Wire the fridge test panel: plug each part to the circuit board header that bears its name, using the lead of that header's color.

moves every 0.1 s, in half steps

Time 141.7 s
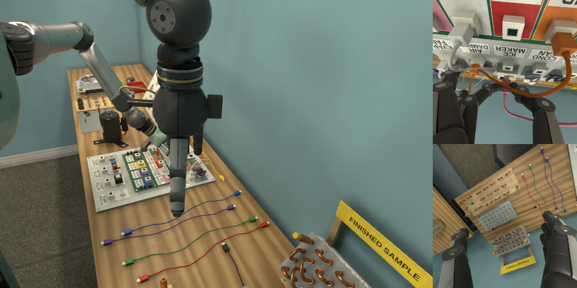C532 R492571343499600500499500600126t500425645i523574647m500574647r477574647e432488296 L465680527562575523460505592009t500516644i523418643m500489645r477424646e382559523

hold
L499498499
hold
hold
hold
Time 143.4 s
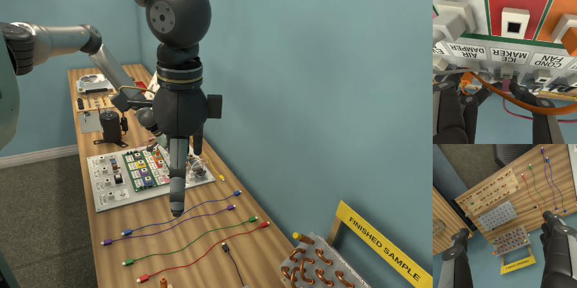C532 R492571343499600500499500600126t500425645i523574647m500574647r477574647e432488296 L469686529551584520458504590009t500516644i523422645m500489645r477422645e389561522

L496506499503500497500t500468481m500543467e499512499
L496508499503500494500t500465477m500547461
L493512499503500489500t500462474m500551454
L493516499501500484500t500460471m500552449
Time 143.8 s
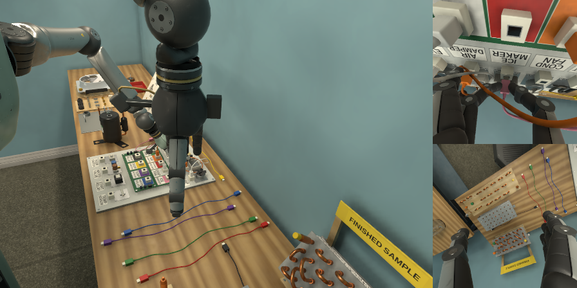C532 R492570343499600500499500600126t500425645i523574647m500574647r477574647e432488296 L468687529556580521457506590008t500514643i523422645m500489645r477422645e389563522

L493518499500500489500
L494520500498500493500
L497524500
L497526500
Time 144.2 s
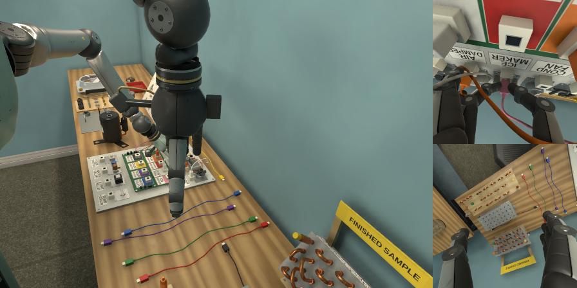C532 R492571343499600500499500600126t500425645i523574647m500574647r477574647e432488296 L468689529561577521457510590008t500514642i523422645m500488644r477422645e389565521

hold
L497518500
hold
hold
hold
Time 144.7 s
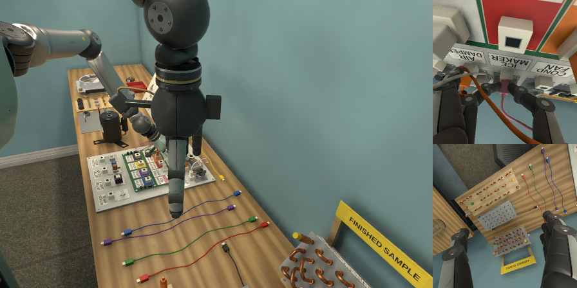C532 R492571343499600500499500600126t500425645i523574647m500574647r477574647e432488296 L468689529561576521457510590008t500513642i523422645m500488645r477422645e390565521

L499506499501502504500
L499496499
L499494499503500503500
hold
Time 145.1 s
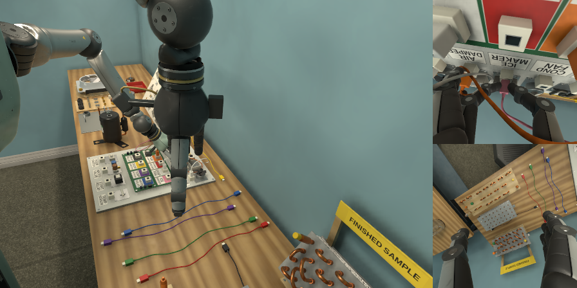C532 R492571343499600500499500600126t500425645i523574647m500574647r477574647e432488296 L468689529560578520458509590008t500513642i523422645m500488645r477422645e389564521

hold
hold
hold
hold
Lt500476486i500493496m500543469r500493497
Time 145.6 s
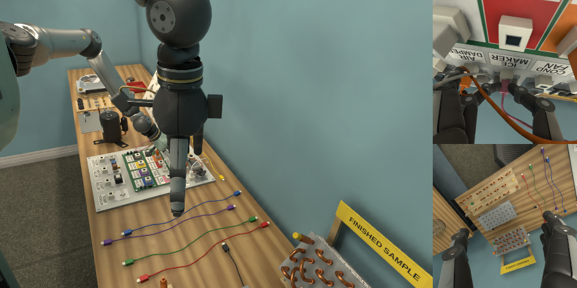C532 R492570343499600500499500600126t500425645i523574647m500574647r477574647e432488296 L468689529560578521457508590008t500514642i523422645m500488645r477422645e389564521

Lt500510499i500482489m500508494r500481489
Lt500523499i500476483m500489498r500477485
Lt500526497m500489497r500481486
Lt500515499m500487497
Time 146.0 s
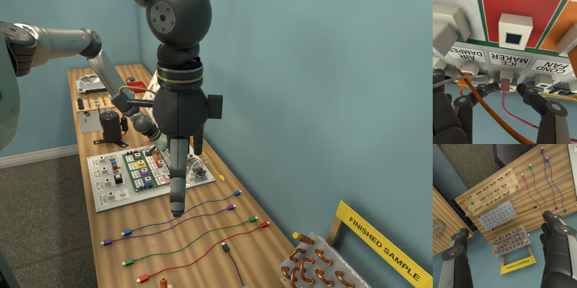C532 R492570343499600500499500600126t500425645i523574647m500574647r477574647e432488296 L468688529560577521457508590035t500534641i523399630m500481642r477400630e389564521

Lt500498501m500488501r500495496
Lt500491503i500498499m500495504
Lt500491503m500499505
hold
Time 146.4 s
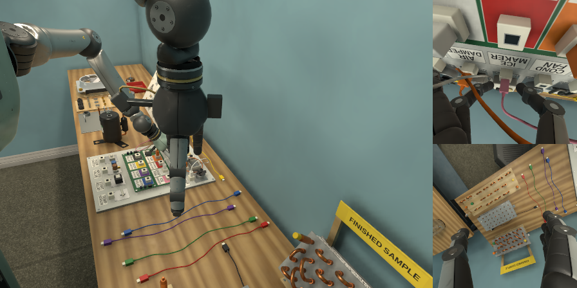C532 R492570343499600500499500600126t500425645i523574647m500574647r477574647e432488296 L468688529559578521457508590038t500529643i523396628m500473645r477396628e389564521

hold
Lt500498501m500502501
hold
L496492499t500500501i500501501r500501501
L490470496t500497500m500504500
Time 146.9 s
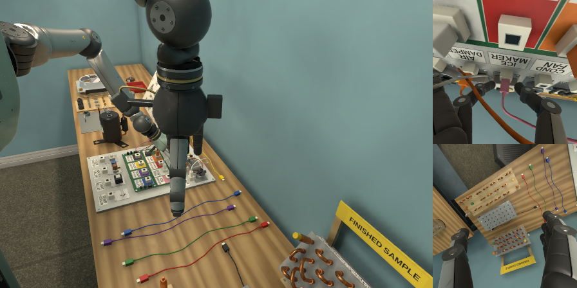C532 R492571343499600500499500600126t500425645i523574647m500574647r477574647e432488296 L468688529559578521458508590033t500526645i523396628m500476647r477397628e388564521

L483444492t500495499i500502502m500509498r500502502
L474420489500502500500t500480493i500505504m500529488r500504504
L470410491499506501500t500498500i500501500m500501500r500500501
L473426502496524510500i500499499
